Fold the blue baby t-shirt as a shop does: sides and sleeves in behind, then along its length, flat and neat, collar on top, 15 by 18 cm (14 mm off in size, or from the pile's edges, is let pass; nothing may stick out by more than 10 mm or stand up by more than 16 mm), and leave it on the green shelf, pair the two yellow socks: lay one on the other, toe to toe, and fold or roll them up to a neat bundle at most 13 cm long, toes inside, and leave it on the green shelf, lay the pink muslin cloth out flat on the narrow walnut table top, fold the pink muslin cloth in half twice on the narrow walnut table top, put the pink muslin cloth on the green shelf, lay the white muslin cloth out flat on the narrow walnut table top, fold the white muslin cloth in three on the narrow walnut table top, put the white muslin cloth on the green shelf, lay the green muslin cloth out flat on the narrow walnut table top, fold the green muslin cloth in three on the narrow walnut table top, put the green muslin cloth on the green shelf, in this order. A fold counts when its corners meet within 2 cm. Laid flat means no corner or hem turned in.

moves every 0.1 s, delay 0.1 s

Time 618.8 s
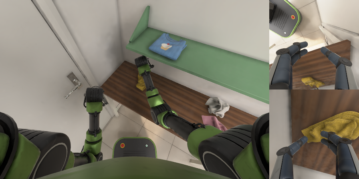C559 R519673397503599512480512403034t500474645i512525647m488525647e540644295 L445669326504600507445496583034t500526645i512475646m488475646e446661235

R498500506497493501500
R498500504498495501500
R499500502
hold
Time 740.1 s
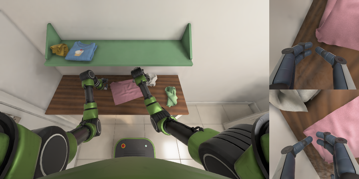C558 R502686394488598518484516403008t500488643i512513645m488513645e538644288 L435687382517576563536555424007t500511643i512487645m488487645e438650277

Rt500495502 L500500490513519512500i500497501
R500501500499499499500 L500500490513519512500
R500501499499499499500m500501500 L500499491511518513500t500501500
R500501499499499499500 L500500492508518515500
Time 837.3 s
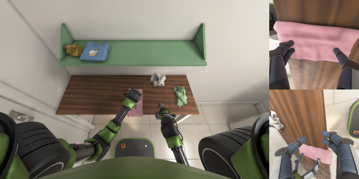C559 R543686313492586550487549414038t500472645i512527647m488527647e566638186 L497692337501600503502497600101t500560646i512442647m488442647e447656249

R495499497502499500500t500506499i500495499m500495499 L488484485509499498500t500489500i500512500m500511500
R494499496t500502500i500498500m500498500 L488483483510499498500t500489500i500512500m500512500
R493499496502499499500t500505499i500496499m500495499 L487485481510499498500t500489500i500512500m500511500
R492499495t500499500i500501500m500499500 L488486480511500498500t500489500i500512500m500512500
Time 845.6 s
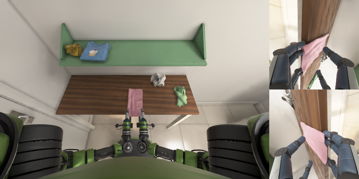C558 R515697316494547588495588453047t500467646i512532647m488531647e592649238 L488697315503547588493412547047t500532646i512468646m488468647e413649235

hold
hold
hold
R500501499t500506500i500494500m500495500 L500500499t500495500i500505500m500505500
R500502499 L500501499
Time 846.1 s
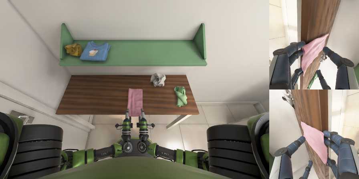C558 R515696316494547588495588453046t500468646i512531647m488531647e592649238 L488697315503547588493412547046t500532646i512469646m488469647e413649235

R499503498t500506500m500495500 L500502498t500494500m500505500
R499503498t500506500i500494500m500495500 L500503498t500494500i500505500m500505500
R499503497t500506500i500494500m500495500 L500504497t500494500i500505500m500505500
R500504497t500506500i500494500m500495500 L501504497t500494500m500505500
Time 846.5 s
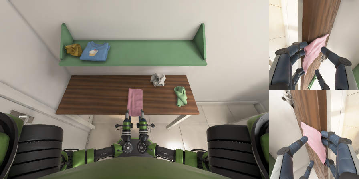C558 R514697315494547588495588453031t500476646i512524647m488525647e592649238 L488697314503547588493412547032t500524646i512475646m488475647e413650236

R500504497t500506500i500494500m500495500 L501504497t500494500i500505500m500505500
R500504498t500506500i500494500m500495500 L501503498t500494500i500505500m500505500
R500503498t500506500i500494500m500495500 L500503498t500494500m500505500
R500503497t500506500i500494500m500495500 L500504498t500494500i500505500m500505500
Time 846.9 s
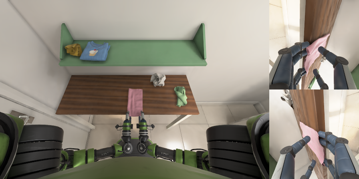C558 R514699315494547588495588453018t500483646i512517647m488519647e591650239 L489699313503547588493412547020t500518646i512480646m488481647e414650236

R500504497t500506500i500494500m500495500 L500504497t500494500i500505500m500505500
R500504497t500506500i500494500m500495500 L500504497t500494500m500505500
R500504498t500506500i500494500m500495500 L500504497t500494500i500505500m500505500
R500504498t500506500i500494500m500495500 L500504497t500494500i500505500m500505500
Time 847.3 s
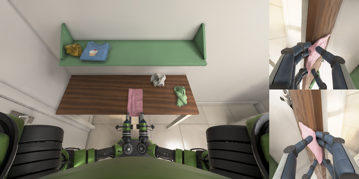C558 R514700314494547588495588453003t500491646i512510647m488513647e591650240 L489700313503547588493412547007t500510646i512486646m488487647e414650237

R500504497t500506499i500494499m500495500 L500503497t500494500m500505500
R499504497t500506499i500494499m500495500 L500503498t500494500i500505500m500505500
R499503497t500506500i500494500m500495500 L500503498t500494500i500505500m500505500
R499503497m500494500 L500504498i500505500m500505500
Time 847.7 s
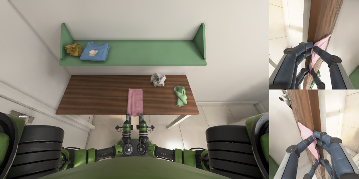C558 R514701313494547588495588453000t500494647i512507648m488509647e591650240 L489701312503547588493412547000t500504646i512491647m488491647e414650237

R500503498t500501499i500493499m500494499 L501503498i500505500m500506500
Rm500492499 L501502498i500506500m500507499
Rm500492499 Li500507499m500508498
Rt500515494i500490495m500492496 Li500508499m500508498
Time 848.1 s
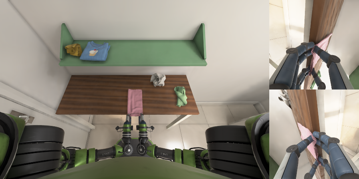C558 R514702313494547588495588453000t500491647i512504648m488505648e591650241 L489702311503547588493412547000t500505648i512493648m488492648e415650238

Rt500523489i500484492m500487493 Lt500491496i500506497m500508497
Rt500530484i500479488m500482489 Lt500482490i500513493m500514493
Rt500528484 Lt500474484i500519489m500520489
Lt500473483i500520489m500522488
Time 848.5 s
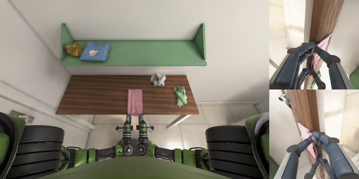C558 R514702313494547588495588453000t500494646i512504648m488506648e591650241 L489702311503547588493412547000t500505647i512494647m488493648e415650238

hold
hold
R500499500499500500500 L500498500499500500500
R500497500498500500500 L500496500498500500500
R500493501495500500500 L499493501496500500500
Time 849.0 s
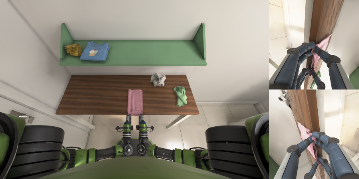C558 R514702313494547588495588452000t500494646i512504648m488506647e591650241 L489701312503547588493412548000t500504647i512494647m488493648e414650238

R500489501493500500500 L499489502493500501500
R500484503491500500500 L499485504491500501500
R500480504489500500500 L500481506488500500500
R500477507486500500500 L500477508486500500500
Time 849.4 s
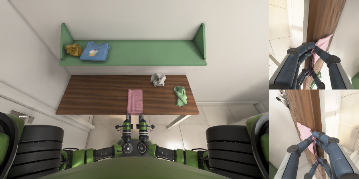C558 R514698313494555583495583445000t500494646i512504648m488506647e594649238 L489698313502555583493417555000t500504647i512494647m488493648e412649235

R500475510484499500500 L499475511485501500500
R500474513484499501500 L500473514484501500500
R500474516484499501500 L500474517483501500500
R500475519484499501500 L500475519483501499500
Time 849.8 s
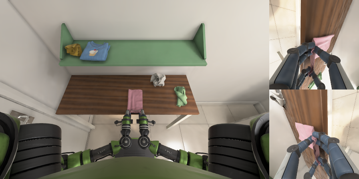C558 R514690318494571570496570429000t500494646i512503648m488506647e594647232 L488690317503571570493430571000t500504647i512495647m488493648e411648228

R500476522483499500500 L500476521483501499500
R500477525483499500500 L500477525484501499500
R501478528483499500500 L501478528484501499500
R501480531484499501500 L500480531484501500500
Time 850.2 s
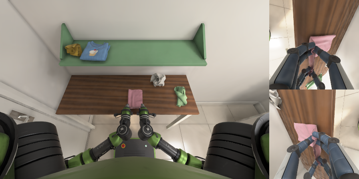C558 R514683325494583555496555417000t500495646i512503648m488506647e586649226 L488683325504583556493445583000t500504647i512495647m488493648e420650224

R501483533484499501500 L500483533484501500500
R500488534484499501500 L500488534484501500500
R500492534483499501500 L501493534483501499500
R500497535483499500500 L501497534483501499500
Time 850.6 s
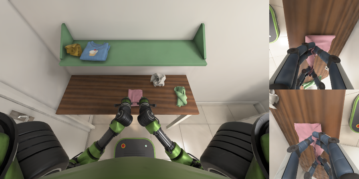C558 R514680334493591542496541409000t500495646i512503648m488506648e571654231 L488680334505591542493459591000t500504647i512495647m488493648e434654229

R501499535483499500500 L500499535483501499500
R501501535483499500500 L500501535483501500500
R501502534483499501500 L500502534483501500500
R501503533483499501500 L500504533483501500500
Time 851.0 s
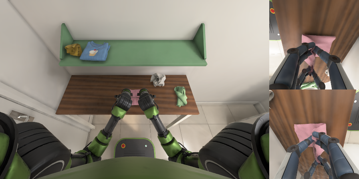C558 R514681345493597523497523403000t500495646i512503648m488506648e559656244 L488681344507597524494477597000t500504647i512495647m488493648e446656242

R501505531483499501500 L500505531483501500500
R501508530483499500500 L500508530483501499500
R501511528483499500500 L500511529483501499500
R500513527483499500500 L500513527483500499500
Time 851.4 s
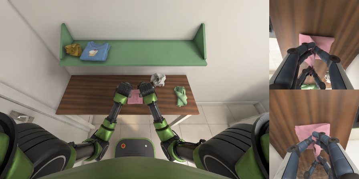C558 R514683354492600505498504400000t500495646i512503648m488506648e552655259 L488683354508600505495496600000t500504647i512495647m488493648e453655258

R500514526483499501500 L500514526483500500500
R500515525483500501500 L500515524483501500500
R501515523483500501500 L500515523483501500500
R501514521484500500500 L500514520484501499500
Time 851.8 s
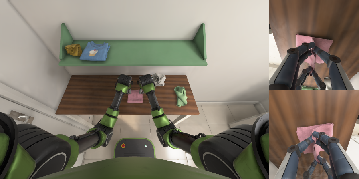C558 R517688364492599485498485401000t500495646i512503648m488506647e549651276 L491688364508599485496515599000t500504647i512495647m488493648e459651275

R501513518486499500500 L500513518485500499500
R501512514488499500500 L500512514488500500500
R500510511490500501500 L500511511490500500500
R500508508492500500500 L500508508492500500500
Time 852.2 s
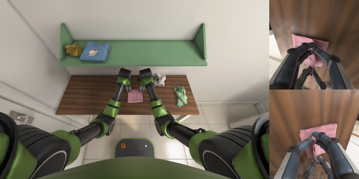C559 R517693369492595470499469405000t500495646i512503648m488506647e547647286 L491693369509595470497531595000t500504647i512495647m488493648e461647286

R500505505494500500500 L500505505
L500502503497500500500
hold
hold
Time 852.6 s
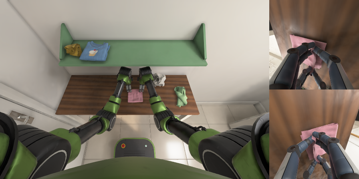C559 R517694370492594466499465406000t500495646i512503648m488506647e546645290 L491694370509594466497535594000t500504647i512495647m488493648e462645290

hold
hold
R500500500
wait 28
L500500500
R500501501 L500501501
R501502502 L500503502
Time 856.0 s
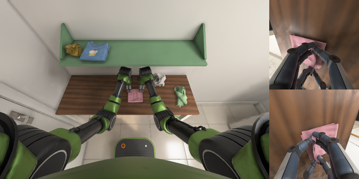C559 R517694370492594466499466406000t500495646i512503648m488506647e546645290 L491694370509594466497535594000t500504647i512495647m488493648e462645290

R501503504 L500504503
R501504504 L500505504
R500504504 L500505504
R500504503 L500504504
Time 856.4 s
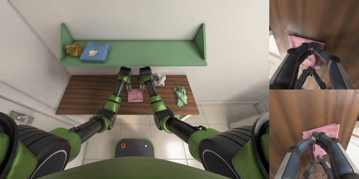C559 R517696372492594466499465406000t500495646i512503648m488506647e546644292 L491696371509594466497535594000t500504647i512495647m488493648e462644291

R500503502
L500501501
hold
hold
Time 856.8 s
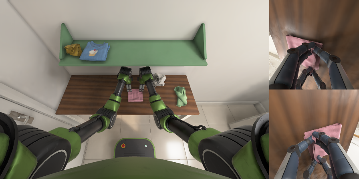C559 R517697373492594466499466406000t500495646i512503648m488506647e546644292 L491697372509594466497535594000t500504647i512495647m488493648e462644292

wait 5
R500498499501500500500t500525485i500481489m500482490 L500498499t500476485i500518491m500521490
R500497499t500511492i500494495m500493495 L500497499501500500500t500489492i500507495m500509494
R500496500502500500500t500490498i500509498m500510498 L500496500502500500500t500511498i500489499m500490499
R500496500t500478499i500517499m500517499 L500496500t500521500i500482500m500481499
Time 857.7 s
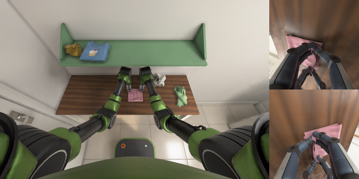C559 R517696373492594467499466406000t500494645i512505646m488508646e546644292 L491696373509594467497534594000t500506645i512494646m488493646e462644292

R500496500502500500500t500477500i500517499m500521500 L500496500502500500500t500521500i500478501m500479500
R500496500502500500500t500483501i500519501m500515501 L500497500502500500500t500517501m500485500
R500496500502500500500t500493501i500511501 L500497500502500500500i500492500
R500496500502500500500t500499501 L500496500502500500500t500503500m500498500
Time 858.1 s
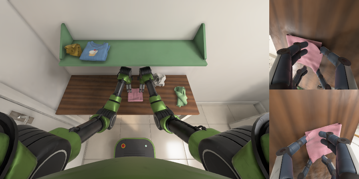C559 R517695373492595469499468405036t500472645i512525646m488526646e546645291 L491695373509595469497532595037t500527646i512474647m488474646e462644291

R500496500502500500500 L500496500502500500500
R500496500502500500500t500501500m500500501 L500496500502500500500
R500496500503500500500m500499500 L500496499503500500500
R500496499503500500500m500499500 L500496499504500500500
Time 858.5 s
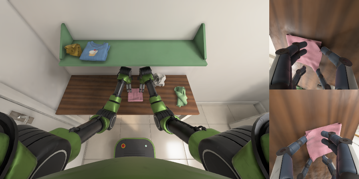C559 R517694374492595471499471404037t500472646i512526647m488527647e546645290 L491694373509595471497530595038t500528646i512473646m488473646e462645290

R500494499505500500500 L500494499505500500500
R500493498507500500500 L500492498507500500500
R500490497510501500500 L500490497510500500500
R500489496512501500500 L500489496512499500500
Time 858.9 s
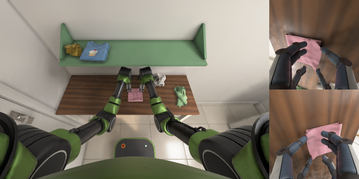C559 R517693373492597477499477403037t500473646i512526647m488526647e547647287 L491692373509597477497523597038t500528646i512473646m488473646e461646287

R500487494514501500500 L500487494513499500500
R500487491514500500500 L499487491514499500500
R500488487512500500500 L500488488512500500500
R499489486510500500500 L500490486511500500500
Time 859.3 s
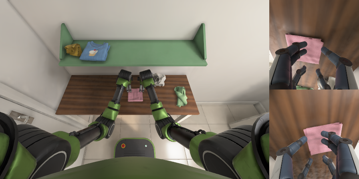C559 R517689372491599492498492400037t500473646i512526647m488526647e549650279 L491689372509599492496508600038t500528646i512473646m488473646e460650278

R500492487508501500500 L500492487508500500500
R500494490506501500500 L500494489506500500500
R500497493
hold
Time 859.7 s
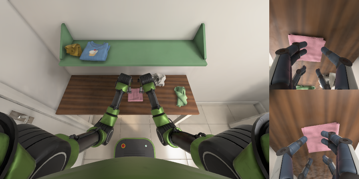C558 R514687367491600499498499400037t500473646i512526647m488526647e548652271 L488687366509600500495501600038t500528646i512473646m488473646e456652270

hold
R500499499
hold
hold
R500500497 L500500497
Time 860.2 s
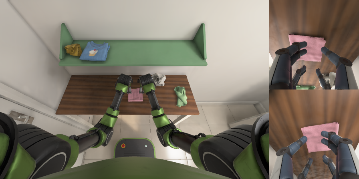C559 R517686368491600500497499400037t500473646i512526647m488526647e550652272 L491686368509600500496501600038t500528646i512473646m488473646e458652272

R500502495500500499500 L500502494500500501500
R499505491500500498500 L500505491500500502500
R499508488500500497500 L501508488500500503500
R499512485500500495500 L502512485500500504500
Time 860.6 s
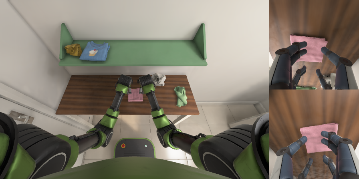C559 R517688367493600500497499400037t500473646i512526647m488526647e550653271 L491688366507600500496501600038t500528646i512473646m488473646e458653270

R499516484500500495500 L502516484500500505500
R499519484500500495500 L501519485500500505500
R499520487501500496500 L501520487500500505500
R500520490 L500520490
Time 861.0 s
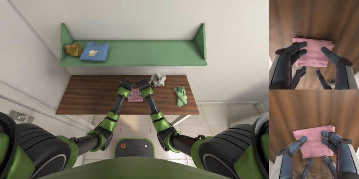C558 R514693360498600500498500400037t500473646i512526647m488526647e549654265 L489693360502600500495500600038t500528646i512473646m488473646e455654264

R500518493500499498500 L500518492
R500514496 L500514495
R500510497 L500510497
R500506496 L500506496
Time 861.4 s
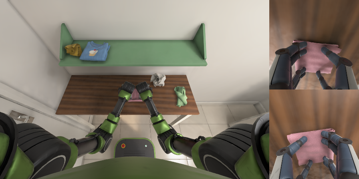C558 R514699359500600500499500400037t500473646i512527647m488526647e550654263 L489699358500600499495501600038t500528646i512473646m488473646e455654262

R500503494 L500503494
R500502489 L500502490
R500502485i500501500 L500502486
R500502480 L500502480
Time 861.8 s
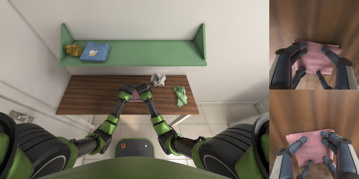C558 R514699357500600500499500400036t500472646i512525646m488526647e550655262 L489699356500600500495500600037t500528645i512474646m488474646e454655260

R500502476m500501500 L500502475
R500502471 L499502471i500500501
R500502467i500502501 L499502468m500499501
R501502465i500503501 L499502466
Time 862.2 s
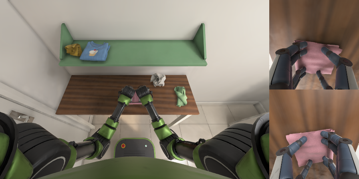C558 R514699348500600501499501400036t500472646i512525646m488526646e553656255 L489699347500600500495500600036t500528645i512475646m488475646e452656254

R501502464 L499502465i500498501m500498501
R500502464 L500502464t500499500
R500502465i500503501 L499502465i500497501m500497501
R500502467 L500502466
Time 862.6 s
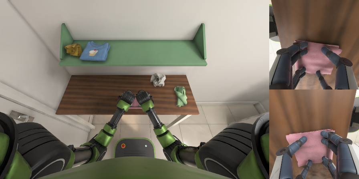C558 R514699337500600501499501400037t500472646i512525646m488526646e557656247 L489699337500600500495500600036t500528645i512475647m488475646e448656246

R500502469t500501499i500504501 L499502469i500496501
R500502473 L499502473m500497501
R500502478 L499502478m500496501
R501502483 L500502483
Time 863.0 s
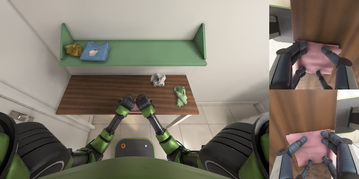C558 R514699330500600500499500400036t500473645i512526646m488526646e561656241 L489699330500600500495500600036t500527645i512474647m488475647e444656240

R501502487i500504501 L500502487500500500500
Li500496500
Rt500500501i500505501
R500502497
